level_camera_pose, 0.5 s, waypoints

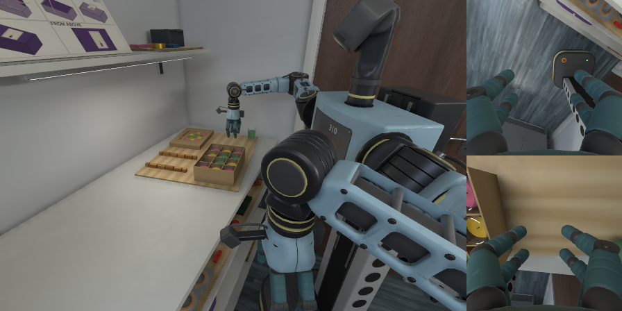R 4 442 1058, 0 100 0, 25 0 97, 44, tips 18 -30 131, 19 30 131, -19 30 131, -19 -30 131. L 76 346 210, 0 100 0, -8 0 100, 76, tips 19 46 131, 19 -46 131, -19 -46 131, -19 46 131. Base. Camera 555, 0 48 88, 100 -1 0
R501611514500600500525500597044t500500500i500500500m500500500r500500500 L519587303500600500492500600076t500500500i500500500m500500500r500500500 B500500500

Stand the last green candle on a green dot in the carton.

R529612556500600500525500597044 L519586303500600500492500600076m500499500
